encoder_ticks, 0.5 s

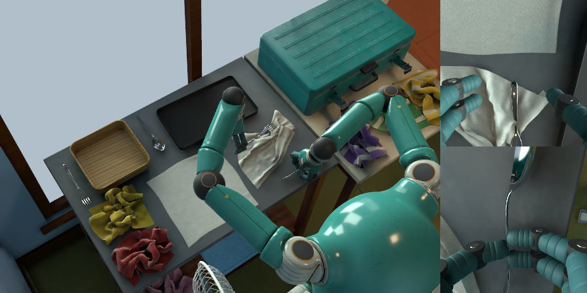R joints 104 52 -74 131 69 -90 -85, 412 -59 789, 26 4 -97, -96 -13 -26, 0, tips 0 -13 129, 12 2 130, -12 1 130. L joints 114 46 -67 73 -89 98 52, 601 106 867, -4 0 -100, 100 -1 -4, 70, tips 0 44 146, 12 -43 147, -12 -43 147. Torso joints 354. Base. Camera -211 707 2466, 43 -29 -85, -53 -85 2
3235,2637,1209,3543,2828,1022,1083,0,0,-13,129,12,2,130,-12,1,130,3345,2569,1283,2873,1040,3168,2634,70,0,44,146,12,-43,147,-12,-43,147,354,0,0,2048

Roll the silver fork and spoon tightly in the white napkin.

3236,2639,1210,3530,2829,1027,1068,0,0,-9,126,12,-1,128,-12,-2,128,3345,2569,1283,2873,1040,3168,2634,70,0,44,146,12,-43,147,-12,-43,147,354,0,0,2048
